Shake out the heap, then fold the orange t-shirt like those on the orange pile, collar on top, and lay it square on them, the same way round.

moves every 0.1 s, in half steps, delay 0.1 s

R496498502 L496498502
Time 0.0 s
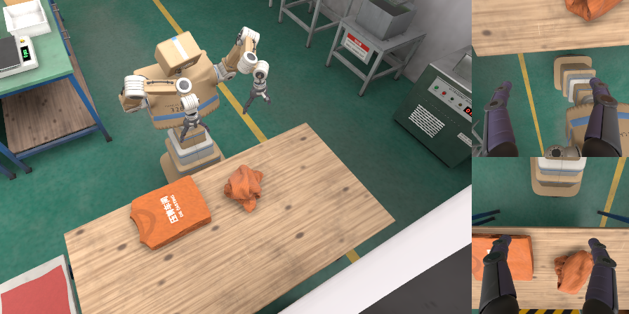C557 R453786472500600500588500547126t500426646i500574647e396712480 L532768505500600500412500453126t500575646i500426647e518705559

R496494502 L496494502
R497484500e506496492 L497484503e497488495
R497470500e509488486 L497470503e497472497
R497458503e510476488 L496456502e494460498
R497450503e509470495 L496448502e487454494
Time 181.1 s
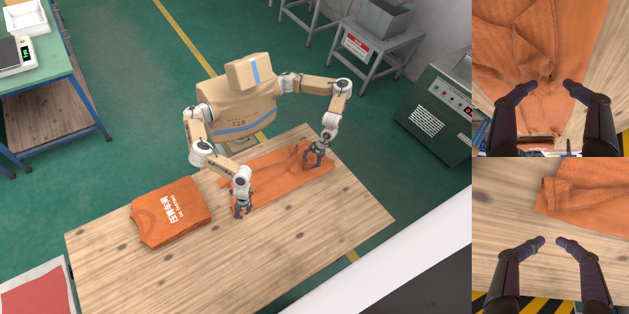C557 R516831383507599492577500563017t500483646i500517647e467747419 L606831460476596486550500414041t500529646i500471647e638749521

R497540501500502500500 L497536501
R496520502 L498518503
L499504502498500499500
hold
hold
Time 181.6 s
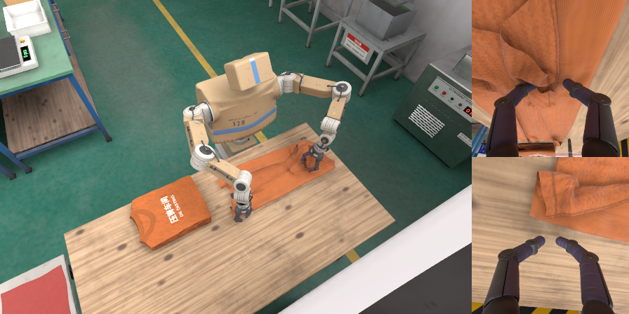C557 R516838382506599492579500562017t500483646i500517647e469752418 L606838460476596486550500413041t500529646i500471647e638753519

R498498508 Lt500495500i500506500
R494498513
R489498522 Lt500495500
R488498528 Lt500495500i500506500
R487498529500502500500 Lt500495500i500506500
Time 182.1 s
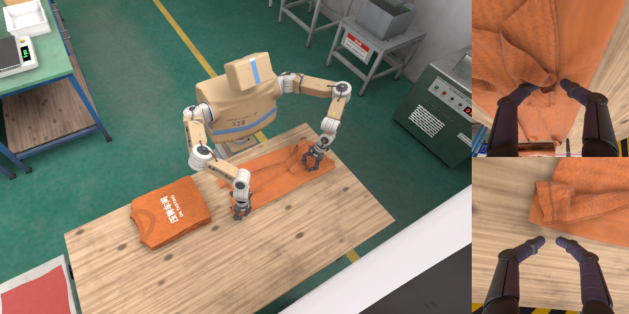C557 R515838385506599491579501562017t500483646i500517647e466752417 L606838460476596486550500413031t500524646i500476647e638753519

R487498529 Lt500495500i500506500
R486498527 L499496502t500495500i500506500
R486498527501500498500 Lt500495500i500506500
R485498528 Lt500495500i500506500
R485498528 Lt500495500i500506500
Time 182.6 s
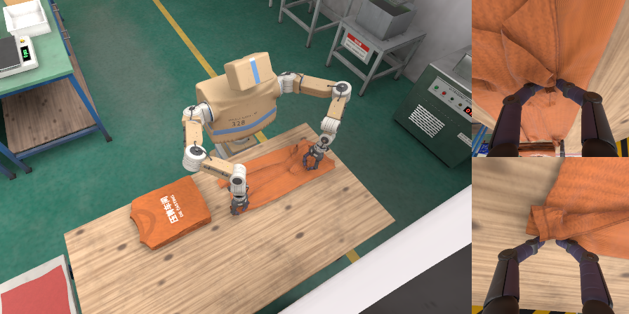C557 R512838392507599491579500561017t500483646i500517647e460752416 L606837460476596486550500413015t500516646i500485647e638753519

R485498528 L498496503t500495500i500506500
R483498527 Lt500495500i500506499
R484498526 L499496502t500495500i500507499
R486496527 Lt500495500i500506500
R486496527 L497496501t500494500i500506500
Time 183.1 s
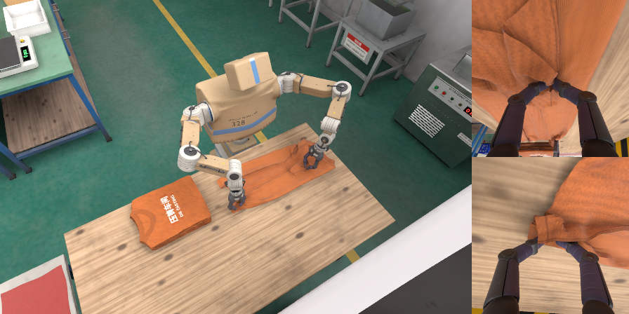C557 R508839399507599491579500561017t500483646i500517647e454752416 L606837460476596486550500413002t500510647i500491647e639753520

R486496527e490494501 Lt500493499i500508499
R485498528e492490502 Lt500496498i500506497
R485496528e493488503 Lt500483491i500525486
R483494527e489488503 Lt500471482i500541471
R484492526e495488504 Lt500463474i500550458
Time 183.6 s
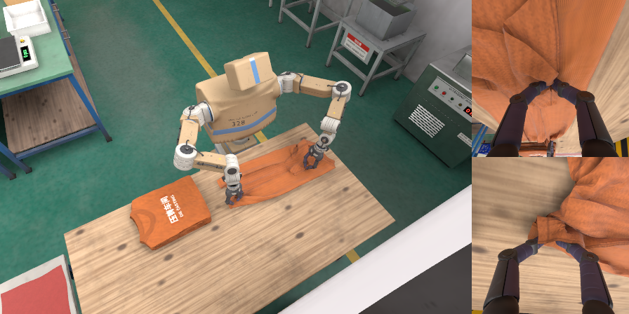C557 R505838406507599491579500561017t500483646i500517647e451749416 L606837460476596486550500413000t500509647i500492648e638753519

R484492526
R486492524 Lt500464475
R489492519
R492492514
R495494509
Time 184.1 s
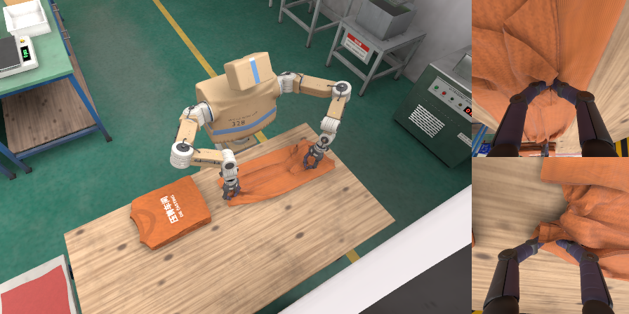C557 R501837412507599491579500561017t500483646i500517647e447747417 L606837460476596486550500413000t500508647i500492648e638753519

hold
hold
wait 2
R500498500t500490500i500509500 L498490503
R502496497 L499482506
R504494493 L498474508
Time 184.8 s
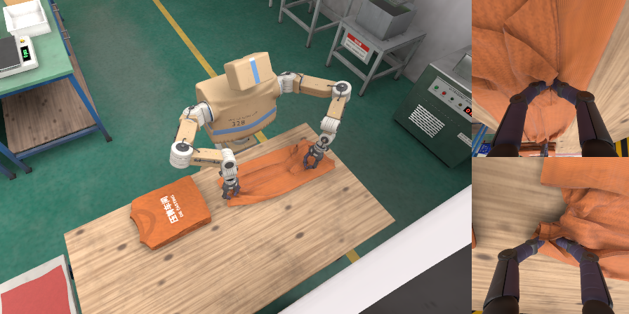C557 R501836412507599491579500561021t500481646i500518647e447747417 L606836460476596486550500413000t500508647i500492648e638752520

R503492490 L496468511
R506490487 L493466515
R507488485500498500500 L493470519
R507484481498490499500 L492478525502502501500
R507482481497484498500 L489486530501504503500
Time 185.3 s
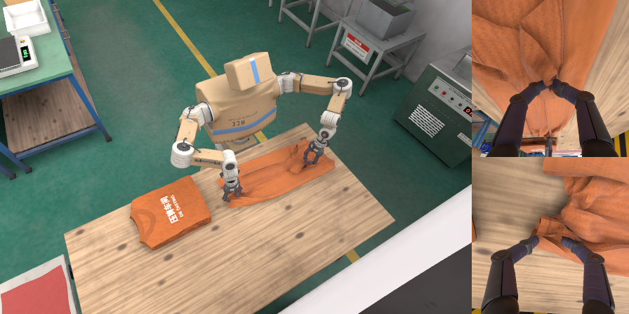C557 R503835409507599492579500561036t500473646i500526647e448746417 L605829463476596486550500413000t500508647i500492648e639749523

R506480483495480497500 L488490532499504502500
R504480481495480497500 L487494534
R503478483496480495500 L486496536499502502500
R502478485496478495500 L487496534499504502500
R500478488496474495500 L489498530
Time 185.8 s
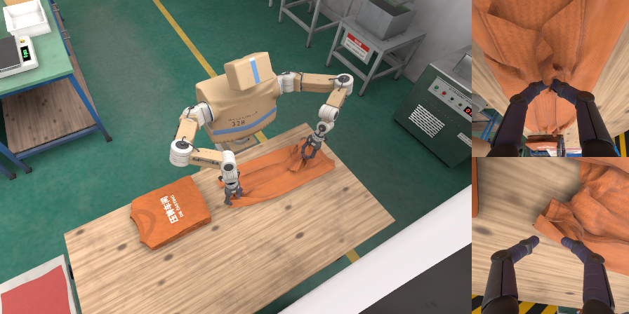C557 R505830403511599490567500574036t500473646i500526647e446744418 L602827471475596486548500412000t500508647i500492648e642749529

R497478489497470493500 L491500527502502501500
R496478491496468491500 L490504524501504503500
R495478492496468491500 L489508522
R497478493496468491500 L491514523
R495478492496468491500e479492508 L492518521500502500500e504506505
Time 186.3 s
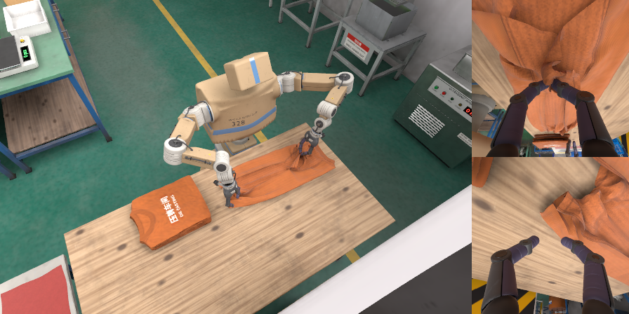C557 R505825400520598491544499590036t500473646i500526647e440743419 L599829478473595486545500411000t500508647i500492648e644750534

R494478494495466492500 L492520516499504502500e502508504
R493478496495468492500 L494522513
R495482497497474493500 L497520510
R497488498499482495500 L498514508
R499492502499490497500 L499508506
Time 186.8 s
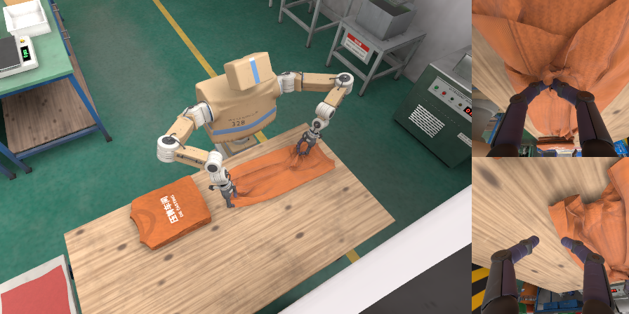C557 R504820398529596495517500599036t500473646i500526647e433742421 L598835481472595487544500410000t500508647i500492648e645753535

hold
hold
R499498502500500500500
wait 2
Lt500465476i500549460
Lt500475484i500538473
Lt500497495i500510492
Lt500513499i500488498
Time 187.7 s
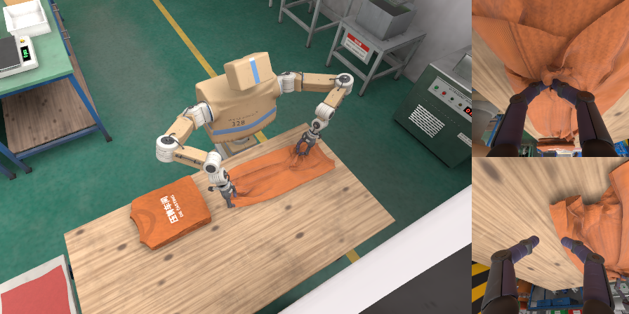C557 R504819398530595496512500599036t500473646i500526647e432742421 L598836482472595487544500410000t500509647i500492648e645754536

Lt500515500i500483499
Lt500516501i500481501
Lt500507500i500490501
Lt500501500i500497500
Li500501500
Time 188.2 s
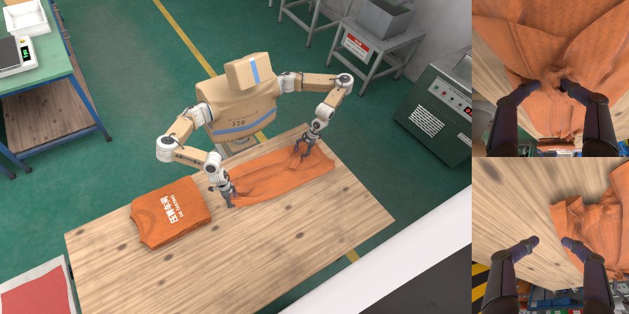C557 R504819398530595496512500599036t500473646i500526647e432742421 L598836482472595487544500410032t500525646i500476646e645754536

hold
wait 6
L496484507
L494470513
L496452514
L498438511499498502500
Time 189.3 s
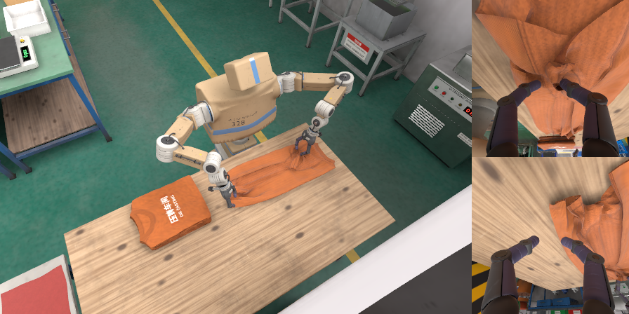C557 R504819398530595496512500599036t500473646i500526647e432742421 L597832484472595486544500410031t500524646i500477646e645752537

L507434504498492503500
L516434496497488505500
L525438489496488507500
L529444483499490506500
L526458483500492504500e498482508
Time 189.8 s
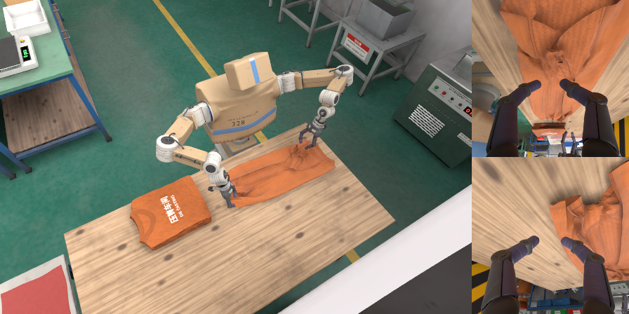C557 R504819398530595496512500599036t500473646i500526647e432742421 L601815482469593481551499414031t500524646i500477646e645747545

L520472486498494503500
L511484493
hold
hold
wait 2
R495500509500494500500i500499499
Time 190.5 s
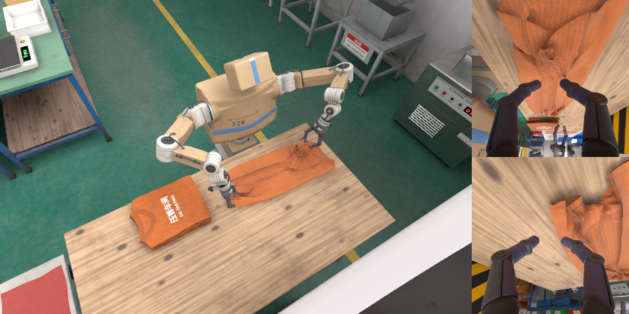C557 R504819398530595496512500599036t500473646i500526647e432742421 L605810480468593479554500416031t500524646i500477646e645744546

R491502518500486500500t500504499i500492498
R490506529501476503500t500502500i500499500
R488510535501468503500t500506499i500491498
R489514533501466503500t500500501i500502501
R491518530499468502500
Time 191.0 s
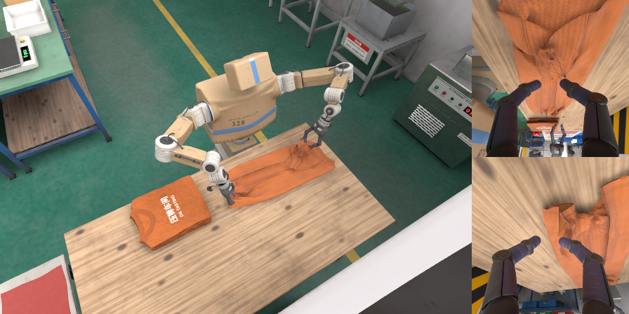C557 R502821403529596501496500600029t500476645i500521646e431743422 L605810480468593480554500416031t500524646i500477646e645744546

R492520528499466502500
R494522525501466503500
R497526521501470503500
R499530518500476500500i500501500
R500534516500482500500
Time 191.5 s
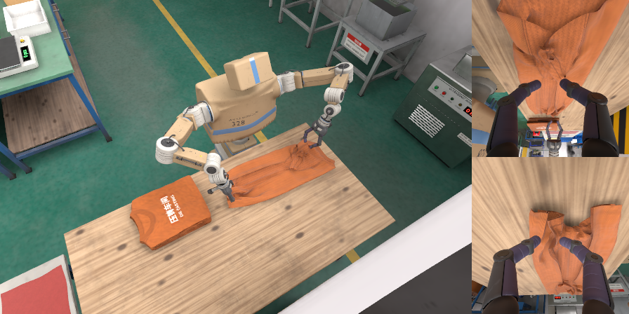C557 R500827410526596509467500594031t500476646i500523647e432745421 L605810480468593480554500416031t500524646i500477646e645744546

R501534514500488500500
R502528508500494500500
R501520505500496500500
R501510503
hold
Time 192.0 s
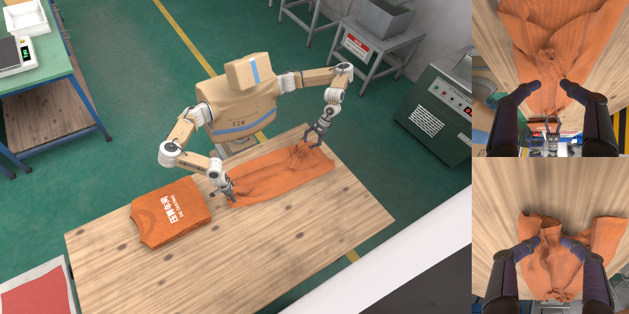C557 R501836413524596512457499590032t500476646i500524647e434749419 L605810480468593480554500416031t500524646i500477646e645744546

hold
hold
R497500501t500505500i500495500
R498502499
R500502500t500505500i500495500
Rt500505500i500495500
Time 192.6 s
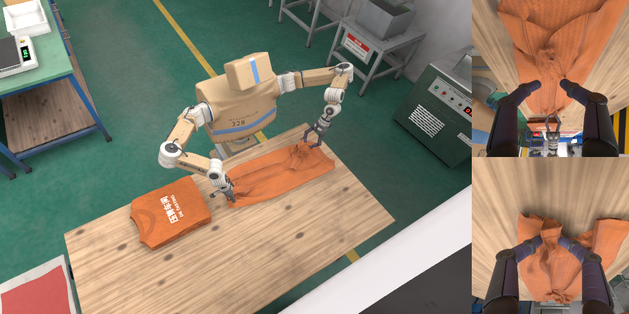C557 R501837412524596512457500590024t500480646i500520647e434749419 L605810480468593480554500416031t500524646i500477646e645744546

Rt500505500i500495500
Rt500505500i500495500
Rt500505500i500495500
Rt500505500i500495500
Rt500505500i500495500
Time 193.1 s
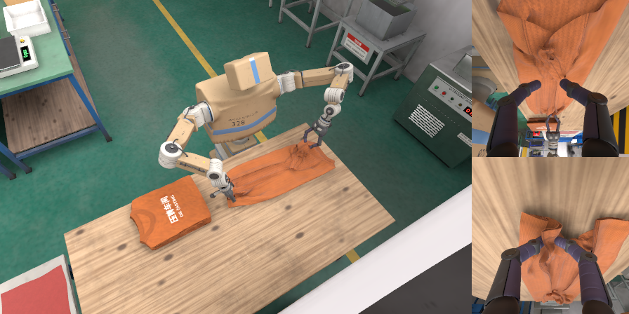C557 R501837412524596512457500590010t500487646i500514647e434750418 L605810480468593480554500416031t500524646i500477646e645744546

Rt500505500i500494500
Rt500505500i500494500
Rt500505500i500494500
Rt500506499i500493499
Rt500507499i500491499
Rt500515493i500478489
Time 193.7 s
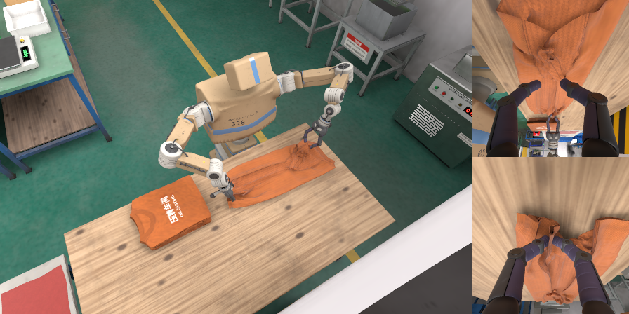C557 R501837412524596512457500590001t500492648i500510649e434750419 L605810480468593480554500416031t500524646i500477646e645744546

Rt500528483i500460474
Rt500538473i500449457
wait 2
R497488501
R498478499500502500500e502482504
R500468496498504499500
R501460491498504499500
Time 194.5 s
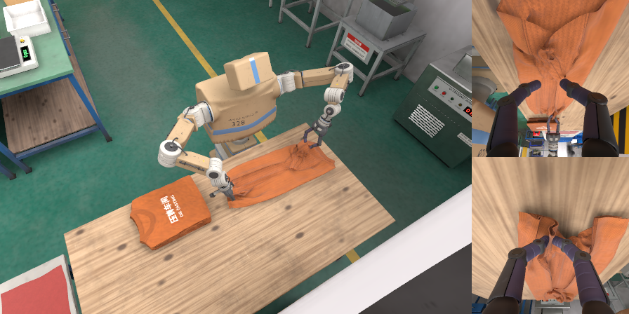C557 R501834412525596512458500591000t500493648i500509649e434748419 L605810480468593480554500416031t500524646i500477646e645744546

R504460486500506500500
R507462481500508500500
R509470473500510500500
R513478466500510500500
R516486465500510500500
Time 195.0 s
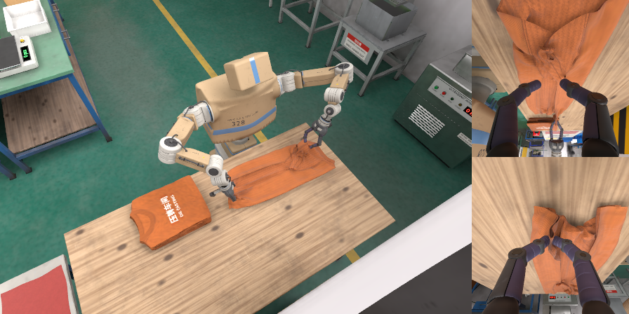C557 R503825406526596510464500593000t500493648i500509649e435743420 L605810480468593479554500416031t500524646i500477646e645744546

R516490465500510500500
R517490464498510499500
R517490464498508499500
R517492464498508499500i500450458
R517494464500508500500
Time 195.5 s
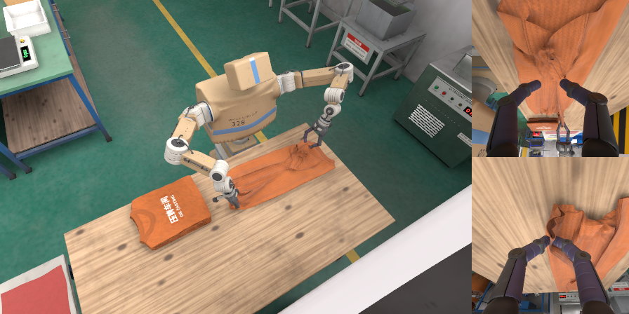C557 R508823396527596508472500596000t500493648i500509649e442743419 L605810480468593480554500416031t500524646i500477646e645744546

R517496464500510500500
R517496461498512499500
R516500463498514499500
R516504465498516499500
R516508465499518497500
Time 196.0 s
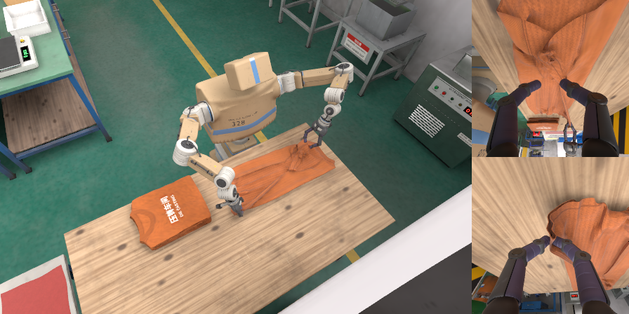C557 R513823385528596505482500598000t500493648i500509649e451744418 L605810480468593479554500416031t500524646i500477646e645744546

R516510465499518497500
R515516467499518497500
R514518469498518499500
R511522470498518499500
R512522472499516497500
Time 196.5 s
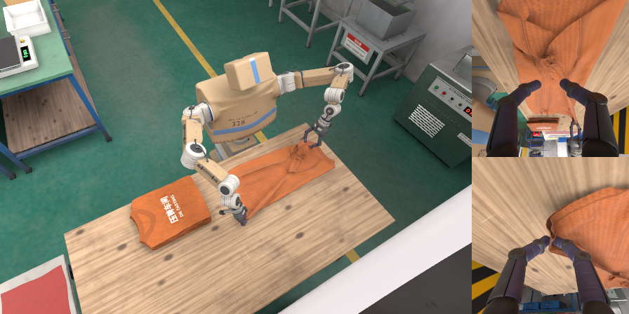C557 R518828376529596501499500600000t500493648i500509649e459748417 L605810480468593479554500416031t500524646i500477646e645744546

R512524472499514497500
R511524474498514499500
R510520480498512499500
R506514487498510499500
R501508494
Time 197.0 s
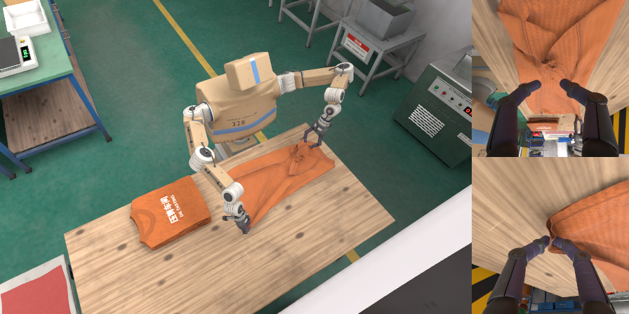C557 R521834368531595497511500599000t500493648i500509649e468755417 L605810480468593479554500416031t500524646i500477646e645744546

R498500499498502499500
hold
hold
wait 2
R497498505
hold
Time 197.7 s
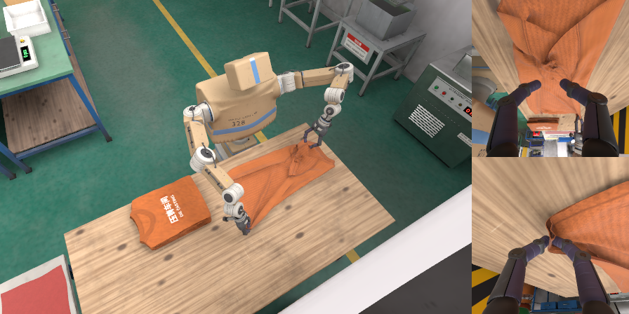C557 R521835368531595496512500599000t500493648i500509649e468756417 L605810480468593479554500416031t500524646i500477646e645744546

hold
hold
hold
R493490508500496500500
R491482511502490501500
R486474515502484501500
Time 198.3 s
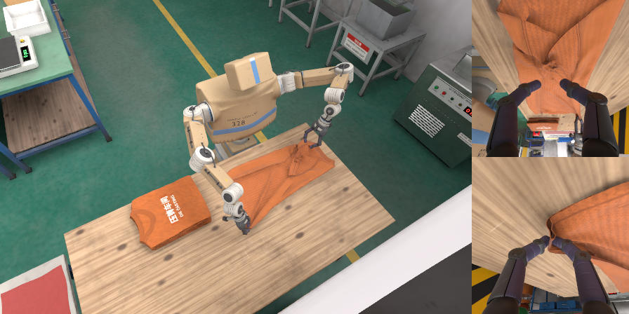C557 R521834368531595497510500599000t500493648i500509649e468756417 L605810480468593480554500416031t500524646i500477646e645744546

R483470520501478503500
R480472525501476503500
R478476529501478503500
R477480530501480503500
R478482533500482500500
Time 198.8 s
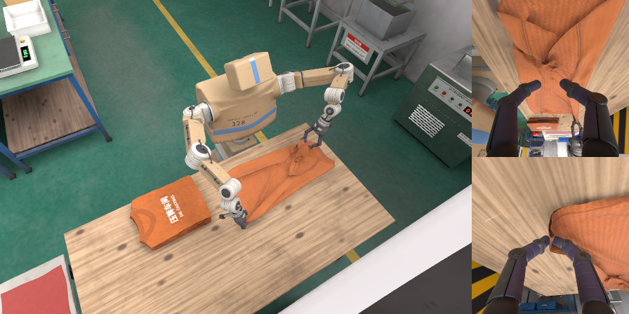C557 R517828374529596503491500600000t500493648i500509649e464750417 L605810480468593480554500416031t500524646i500477646e645744546

R478484533500484500500
R477488535501484503500
R478490536501482503500
R477494535500482500500e476482504
R477500535500484500500e475488503
